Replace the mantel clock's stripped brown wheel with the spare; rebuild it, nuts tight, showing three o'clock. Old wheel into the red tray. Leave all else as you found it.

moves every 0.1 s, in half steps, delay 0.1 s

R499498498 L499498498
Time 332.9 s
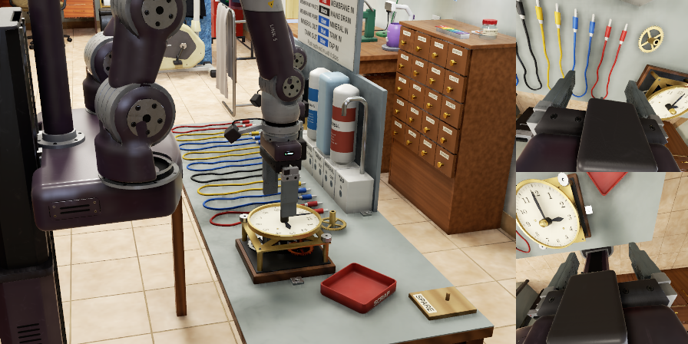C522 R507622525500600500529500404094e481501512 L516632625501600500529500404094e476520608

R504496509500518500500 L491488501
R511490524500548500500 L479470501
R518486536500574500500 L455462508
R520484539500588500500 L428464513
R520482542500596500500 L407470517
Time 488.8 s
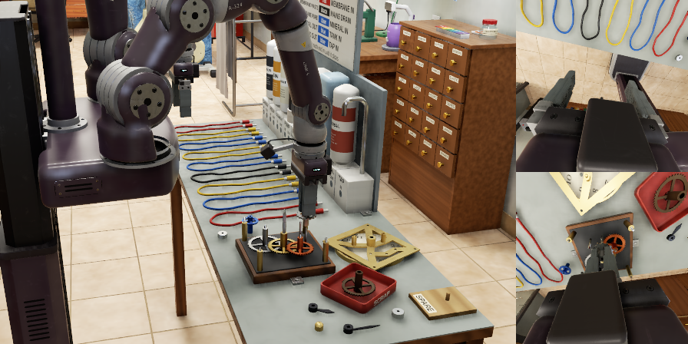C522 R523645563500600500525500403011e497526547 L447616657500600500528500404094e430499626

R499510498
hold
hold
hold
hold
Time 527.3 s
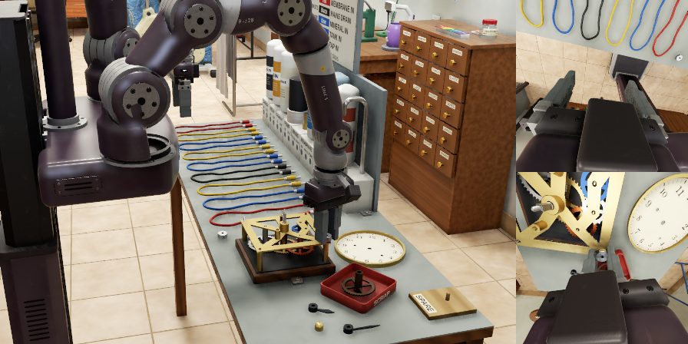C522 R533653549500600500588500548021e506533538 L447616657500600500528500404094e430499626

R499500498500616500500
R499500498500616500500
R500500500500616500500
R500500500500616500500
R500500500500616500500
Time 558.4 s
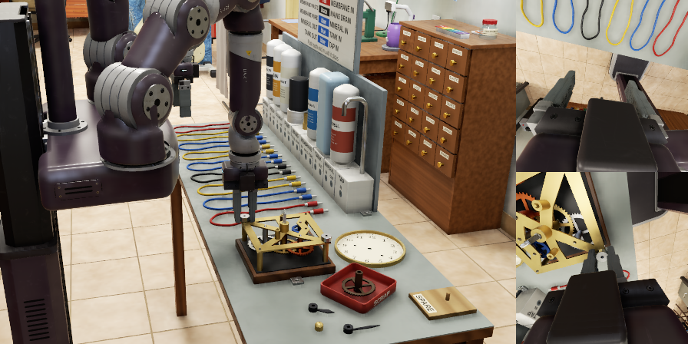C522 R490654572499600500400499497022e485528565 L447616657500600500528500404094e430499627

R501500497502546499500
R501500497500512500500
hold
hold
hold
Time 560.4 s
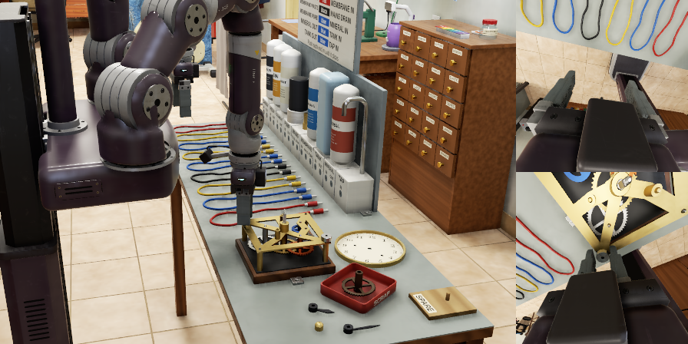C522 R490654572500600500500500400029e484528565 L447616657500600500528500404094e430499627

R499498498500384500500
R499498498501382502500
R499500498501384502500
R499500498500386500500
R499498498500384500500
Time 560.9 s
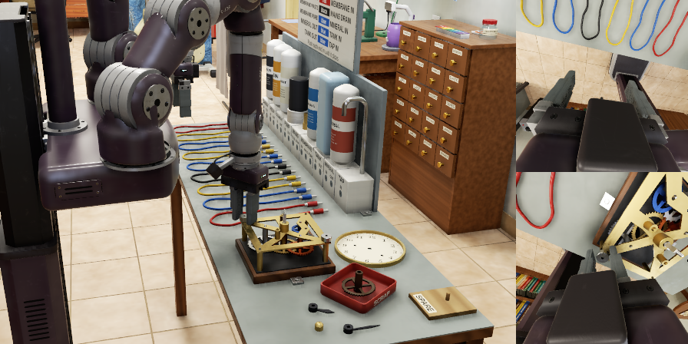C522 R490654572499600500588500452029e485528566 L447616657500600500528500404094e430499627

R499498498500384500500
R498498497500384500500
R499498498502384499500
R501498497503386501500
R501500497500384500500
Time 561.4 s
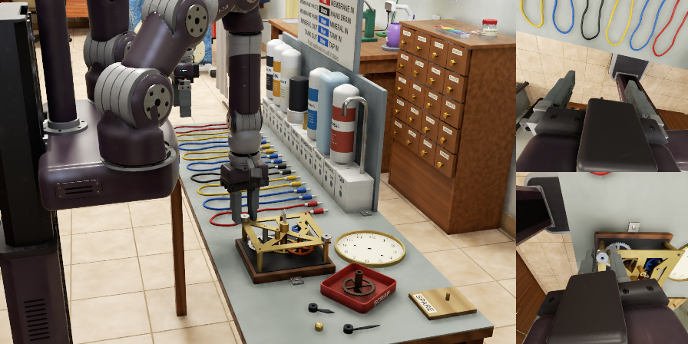C522 R490654572500600500585500553029e484528565 L447616657500600500528500404094e430499627

R499498498500384500500
R499498498500410500472
R499498498500454500500
R500498500502488499500
hold
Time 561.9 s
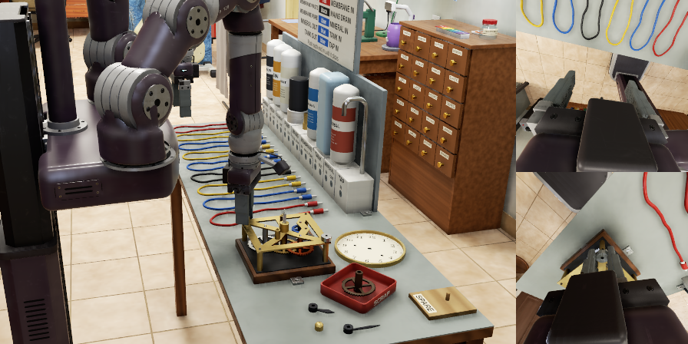C522 R490654572500600500526501596022e485528565 L447616657500600500528500404094e430499627

R500498500500526500500
R500498500500568500500
R500500500500600500500
R500500500500612500500
R500500500500614500500
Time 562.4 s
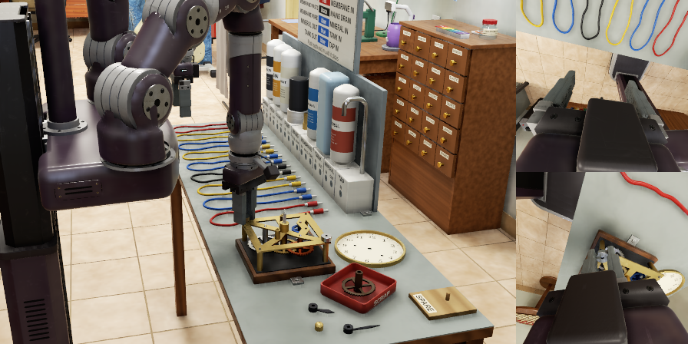C522 R490654572500600500570500571022e485528565 L447616657500600500528500404094e430499627

R500500500500614500500
R499500498499614498500
R499500498499614498500
R499500498500614500500
R499500498500612500500
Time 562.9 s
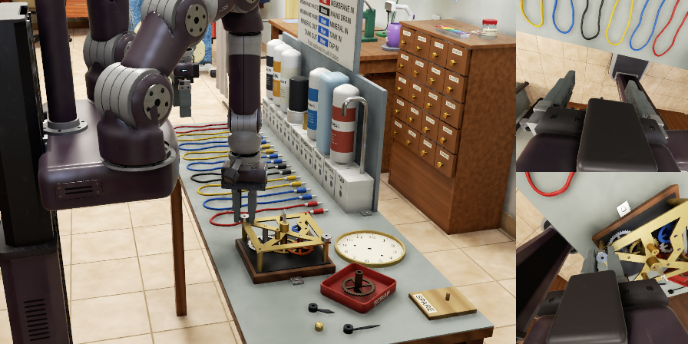C522 R490654572500600500597500477022e484528565 L447616657500600500528500404094e430499627

R499500498500612500500
R499500498500612500500
R499500498500614500500
R500500500500612500500
R500500500500612500500
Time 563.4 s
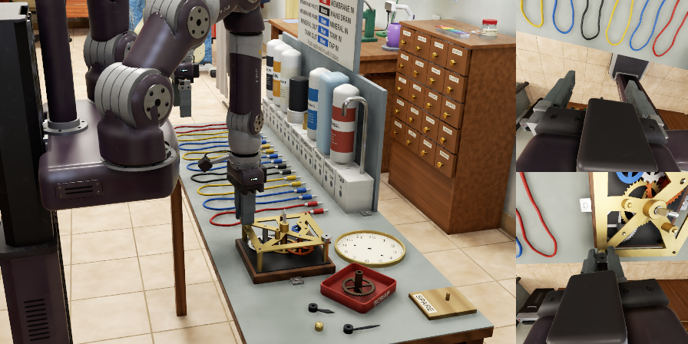C522 R490654572500600500531500405022e485528565 L447616657500600500528500404094e430499627

R500500500500612500500
R500500500500614500500
R500500500500614500500
R500500500500588500500
R500498500502544499500
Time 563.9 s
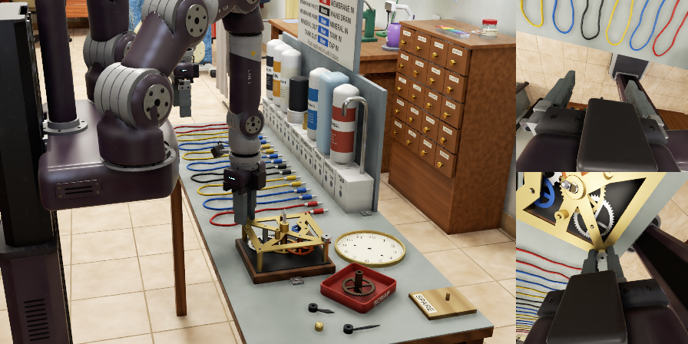C522 R490654572499600500437499422021e484528565 L447616657500600500528500404094e430499627

hold
hold
hold
R500498500500528500500
R500498500499552498500
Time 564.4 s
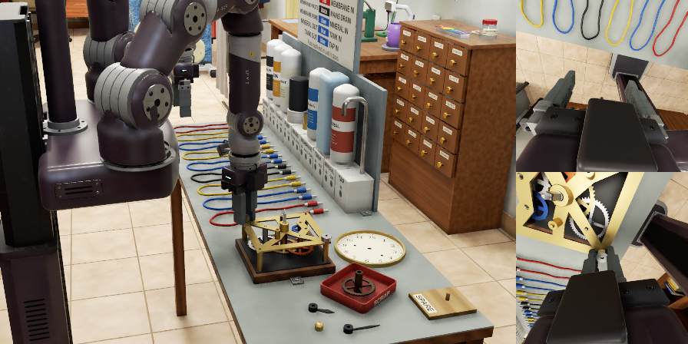C522 R490654572500600500428500431021e484528564 L447616657500600500528500404094e430499627

R500498500500542500500
R500498500500518500500
hold
hold
R502500499500502500514
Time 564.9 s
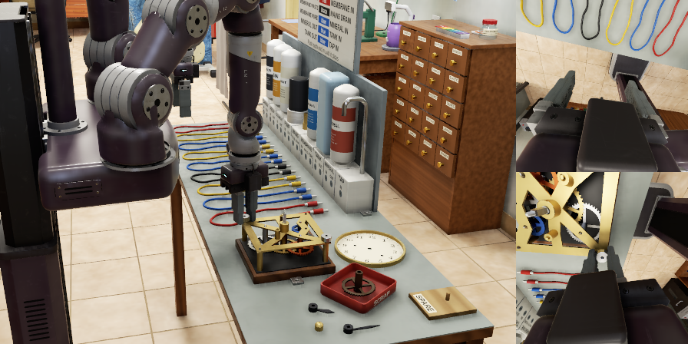C522 R490654572500600500414500449021e484528565 L447616657500600500528500404094e430499627

R502500499500502500511
hold
R498498497
R498494497
R499476498
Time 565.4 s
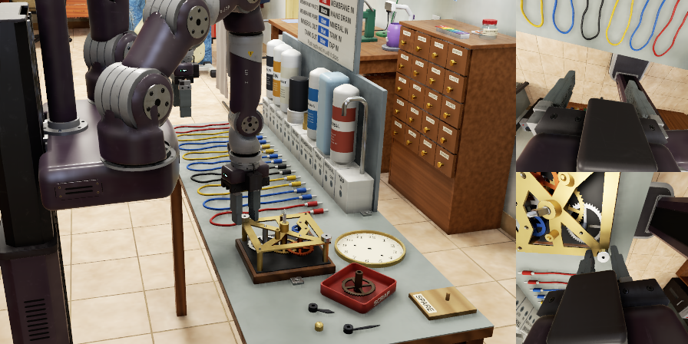C522 R490654572500600500414500449032e485528565 L447616657500600500528500404094e430499627

R502460499502498499490
R509466499502492499500
R516478499500486500500
R522488498498482501500
R523488499498482501500
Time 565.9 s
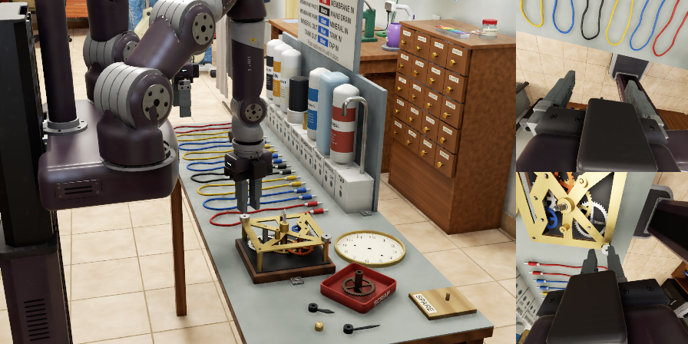C522 R492647573500600501417501444022e485521564 L447616657500600500528500404094e430499627

R523486499497482499500
R536488501496466498500
R559492503499444498500
R575496506500426500500
R583498506500416500500
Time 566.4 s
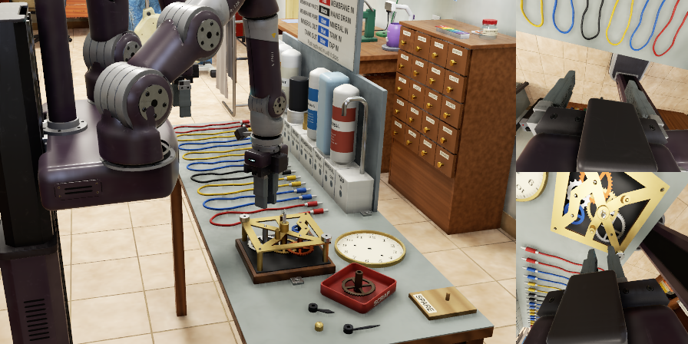C522 R503645573500600500441500419022e489520560 L447616657500600500528500404094e430499627

R581500505500410500500
R580500506502406499500
R577502505502404499500
R577508505502404499500
R574520505502404499500
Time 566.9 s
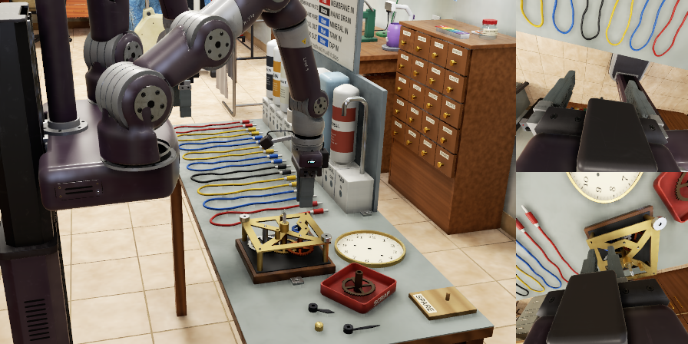C522 R525645575499600500521500402022e498526555 L447616657500600500528500404094e430499627

R570534505501406497500
R557544504501412497500
R544550502501418497500
R530544502502426499500
R517532501502432499500
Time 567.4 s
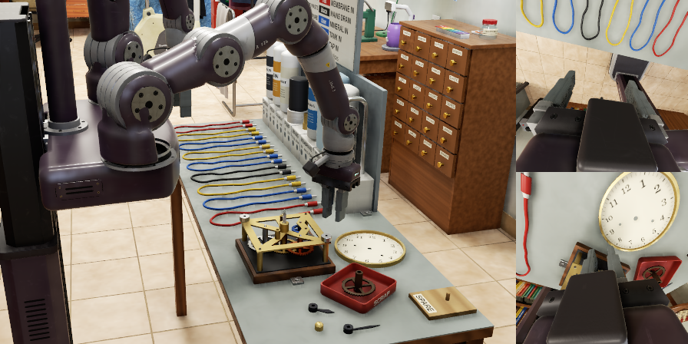C522 R541656577499600500585500448022e507540555 L447616657500600500528500404094e430499627

R507516500501452497500
R502506499501478497500
hold
hold
R499502498
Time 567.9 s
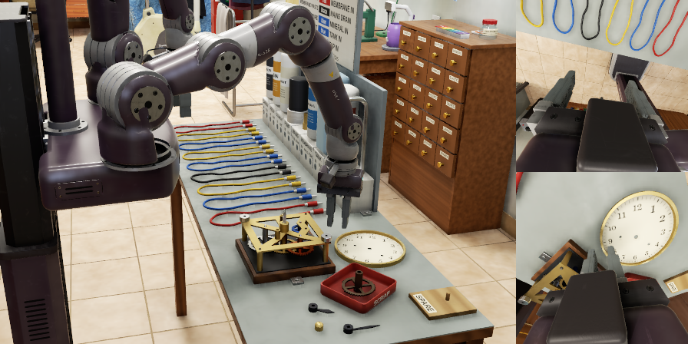C522 R542659577500600500596500473022e509545555 L447616657500600500528500404094e430499627

R499516498
R499534498
R498546497500500500500
R499546498
R499536498
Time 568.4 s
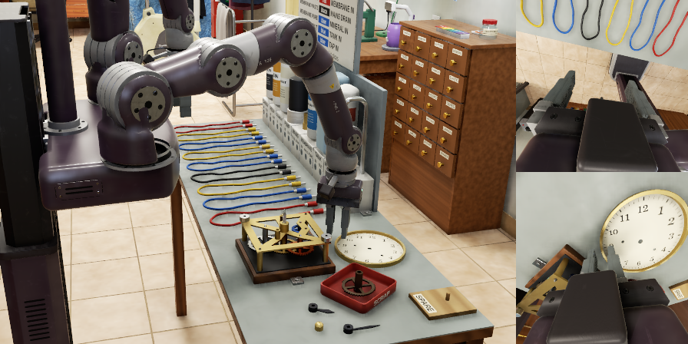C522 R542667577500600500596500473022e510551556 L447616657500600500528500404094e430499627

R498522497
R498508497
hold
hold
R499498498500500500478
hold
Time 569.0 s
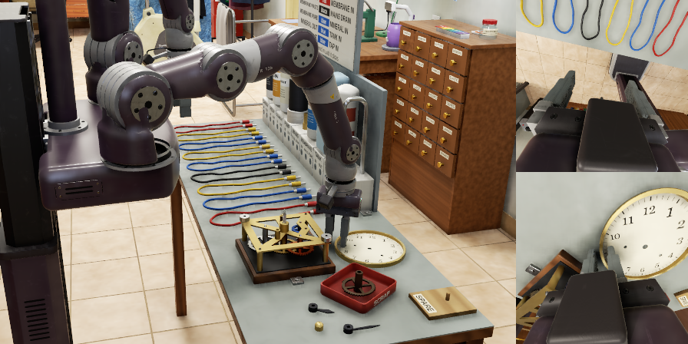C522 R542671577500600500596500473022e511555556 L447616657500600500528500404094e430499627

hold
hold
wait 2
R499476498
R497450499
R493426500500506500500
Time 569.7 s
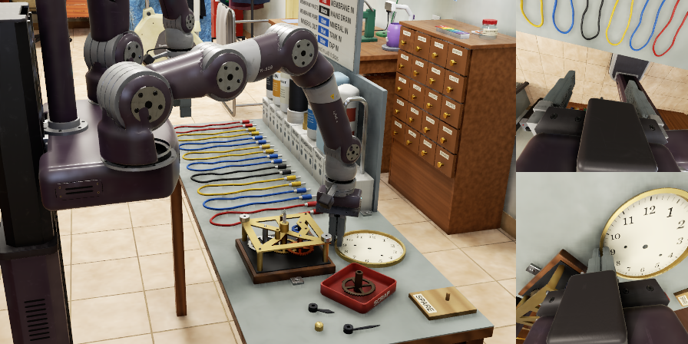C522 R542670577499600500596501473006e510554556 L447616657500600500528500404094e430499627

R480410499499514498500
R465402501499528498500
R450402504500542500500
R435410502500552500500
R421420503500556500500
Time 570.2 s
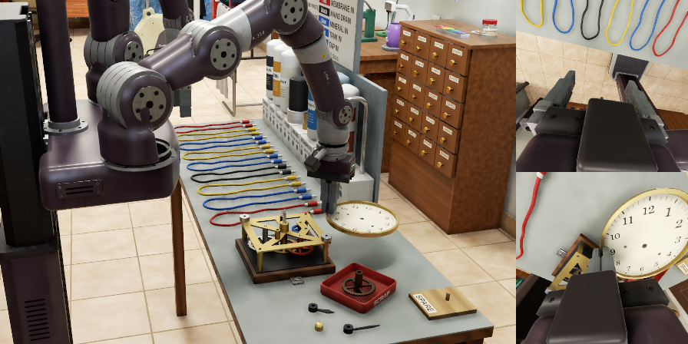C522 R536648577500600500589500455006e503533555 L447616657500600500528500404094e430499627

R410440504500560500500
R403460505498562501500
R410480504498560501500
R426498503500556500500
R452510500500550500500
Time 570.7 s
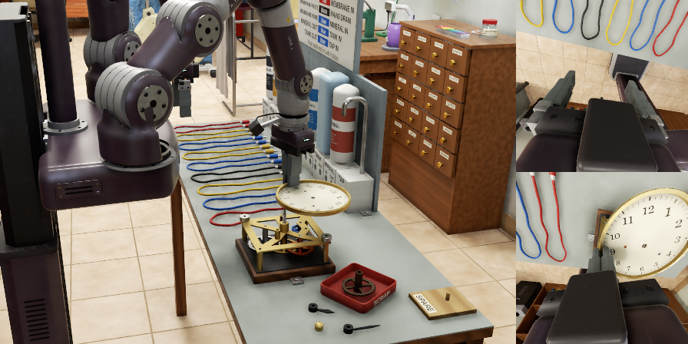C522 R513635579500600500553500415006e489517556 L447616657500600500528500404094e430499627

R475514497500542500500
R489508498500524500500
R496502498500510500500
hold
hold
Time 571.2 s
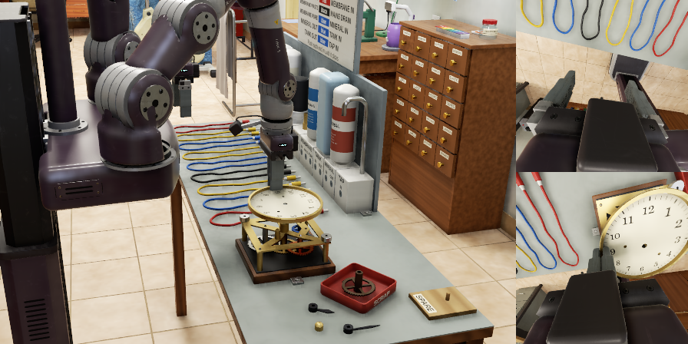C522 R507638579500600500525500403006e487517558 L447616657500600500528500404094e430499627

hold
hold
R498496497
R498496497497500499500
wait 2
R498506497494500499500
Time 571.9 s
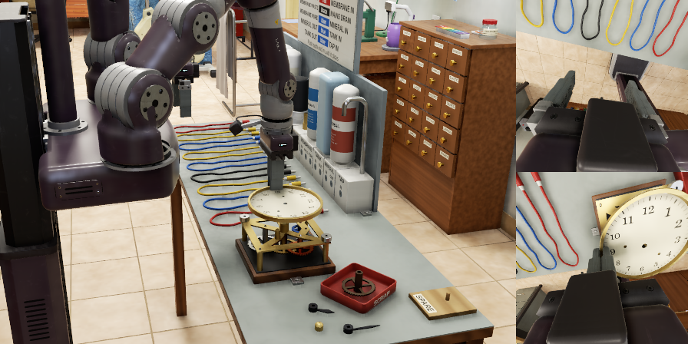C522 R507637579500600500525500403006e487517558 L447616657500600500528500404094e430499627

R497516495491500497500
R498522497
R499522498
R498520497
R498514497
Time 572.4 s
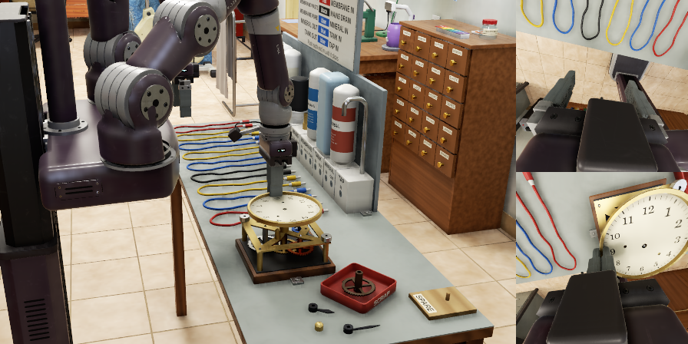C522 R506642579501600496525496403006e488521561 L447616657500600500528500404094e430499627

hold
hold
hold
R499510498
R501520497
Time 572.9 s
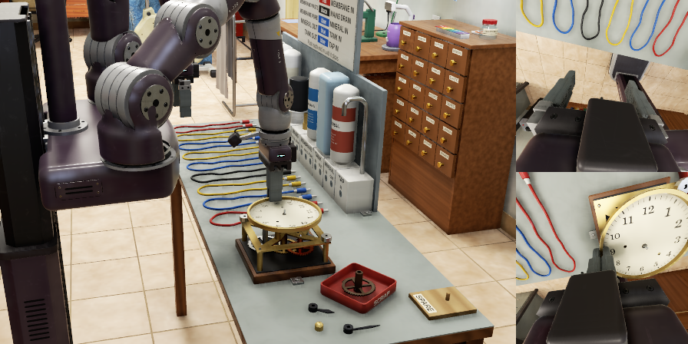C522 R506644579501600496525496403006e488522562 L447616657500600500528500404094e430499627

R501520497
R499514498
hold
R498500497
hold
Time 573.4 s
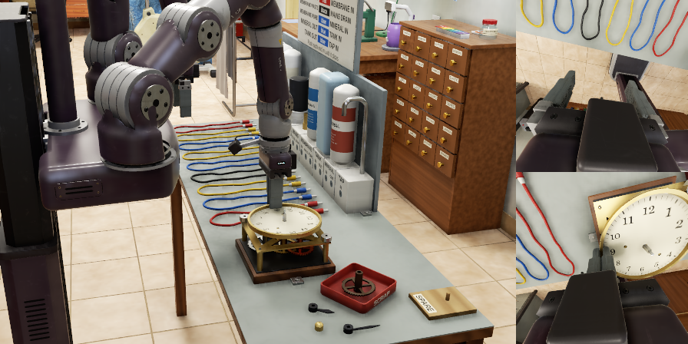C522 R506649579501600496525495403006e490526564 L447616657500600500528500404094e430499627

hold
R498498497
R498498497500500500516
hold
hold
hold
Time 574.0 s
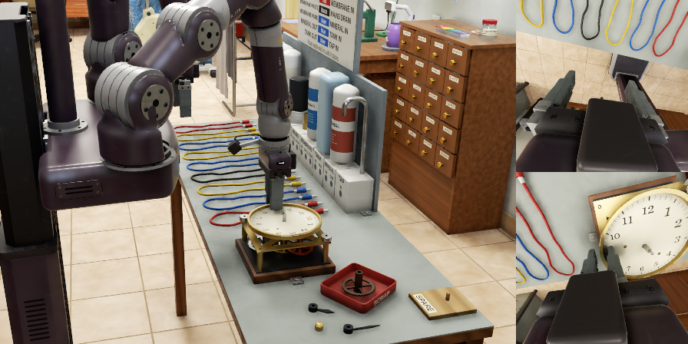C522 R506649579501600496525495403022e490526564 L447616657500600500528500404094e430499627

R501496497
R501478494
R501460487500500500506
R507450460500504500500
R517452430502510499500
R523468409503514501500
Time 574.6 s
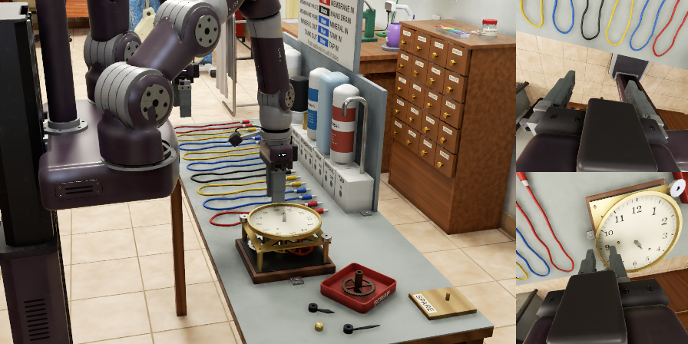C522 R507642576502600496524495403028e489520559 L447616657500600500528500404094e430499627

R525484398501516502500
R526498393500520500500
R526506396500520500500
R526516396500522500500
R525524398500522500500
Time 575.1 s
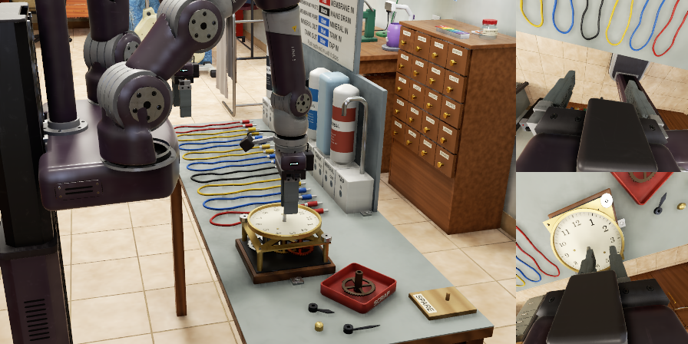C522 R514639550501600498509498400028e496514542 L447616657500600500528500404094e430499627

R524534401500522500500
R524542404502522499500
R524552411502522499500
R524556418500520500500
R521550429500520500500
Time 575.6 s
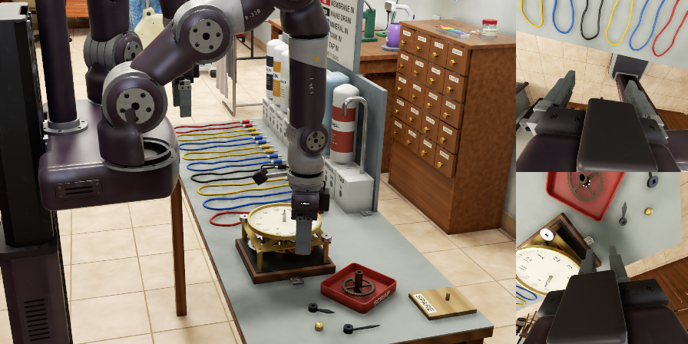C522 R520649525500600500489500401028e509523524 L447616657500600500528500404094e430499627

R521538444501518497500
R516526461499516498500
R511514476500514500500
R507504488
hold
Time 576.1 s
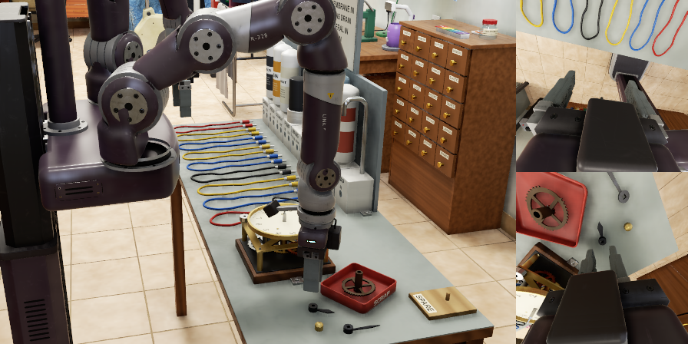C522 R523659512500600500474500403028e515533512 L447616656500600500528500404094e430499627

hold
R500498500
hold
hold
hold
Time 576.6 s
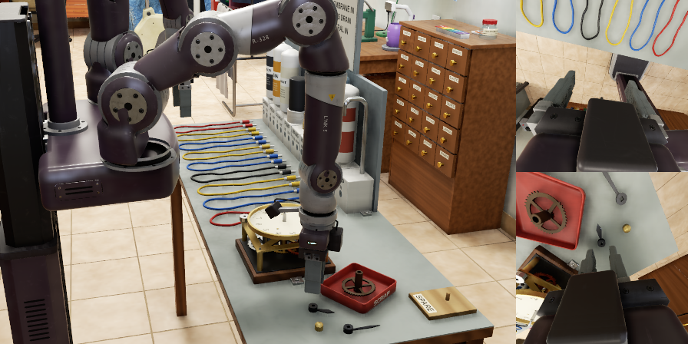C522 R524659512500600500473500404028e515533512 L447616657500600500528500404094e430499627

hold
R498498501
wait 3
R498518501
R498538501500502500500
R497548499
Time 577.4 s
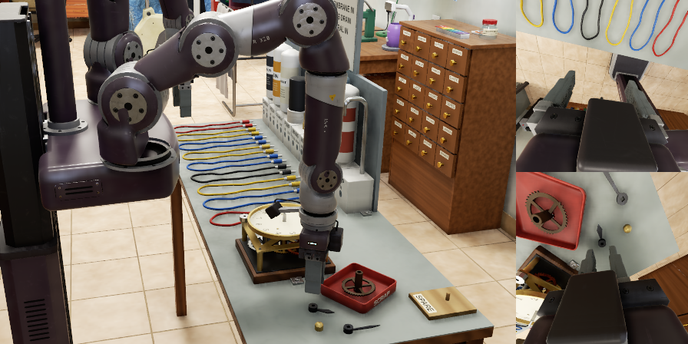C522 R524660512500600500473500404028e516534512 L447616657500600500528500404094e430499627

R497548499
R497536499
R497522499
R497508499
R497502499
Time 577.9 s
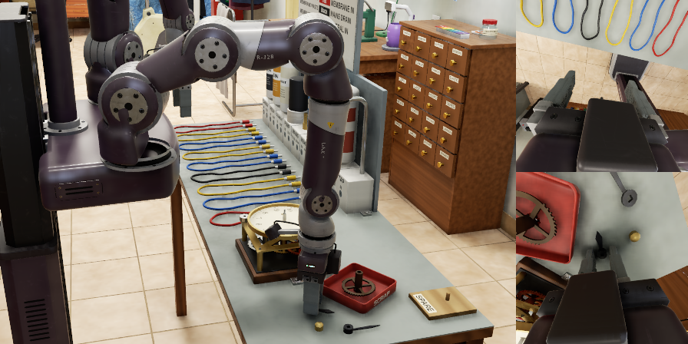C522 R524671512499600500472500404028e518545512 L447616656500600500528500404094e430499627

hold
R500498500500500500472
hold
hold
hold
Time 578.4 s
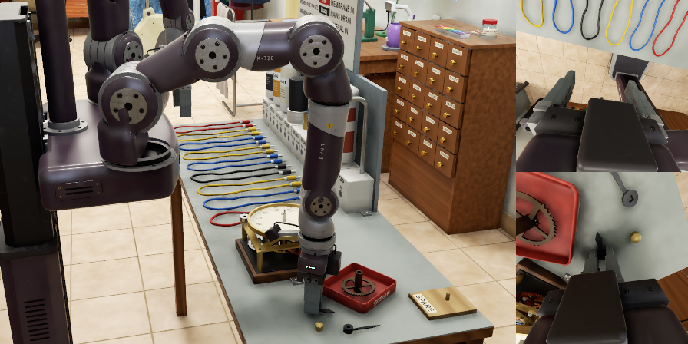C522 R524672512500600500472500404016e518545512 L447616657500600500528500404094e430499627

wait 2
R497478499
R498454501
R495434510500504500500
R492426524500510500500e462432522 Le501500502
R486422545500522500500e456428535
